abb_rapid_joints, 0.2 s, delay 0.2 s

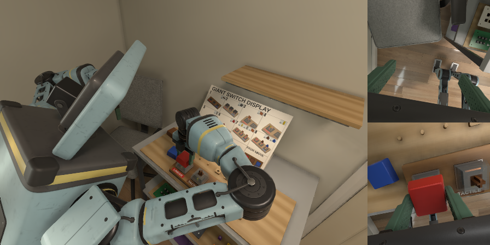R joints 145 43 -98 118 107 -89 74, 442 -171 97, 0 0 -100, 0 -100 0, 55. L joints 145 71 -89 129 109 -101 61, 383 309 122, 0 0 -100, 0 -100 0, 110. Torso joints 297. Base. Camera 58 -479 658, 61 52 -60, 67 -74 5
T_ROB_R: MoveAbsJ [145.3,43.2,-97.8,118.3,106.7,-88.8,73.9], vmax, fine, tool0;
T_ROB_R: g_MoveTo 55.4;
T_ROB_L: MoveAbsJ [144.9,70.7,-89.3,129.4,108.5,-101.1,60.7], vmax, fine, tool0;
T_ROB_L: g_MoveTo 110.0;
Set_torso [296.8];
Set_base [0.0,0.0,0.0];

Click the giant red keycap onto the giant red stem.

T_ROB_R: MoveAbsJ [143.7,43.3,-98.6,118.9,104.7,-87.5,74.1], vmax, fine, tool0;
T_ROB_R: g_MoveTo 44.6;
T_ROB_L: MoveAbsJ [144.8,70.5,-89.3,129.2,108.5,-101.1,60.7], vmax, fine, tool0;
Set_base [-0.1,0.0,0.0];
